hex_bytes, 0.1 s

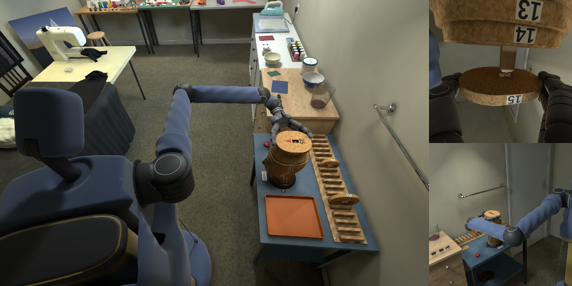R 332 744 620, 13 0 -99, 99 -1 13, 152, tips 0 -88 177, 15 87 178, -15 86 178. Base. Camera 1060, -4 77 64, 100 5 0

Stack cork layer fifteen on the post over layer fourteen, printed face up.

82C80080480080080019A800800800800800800800800800800800800
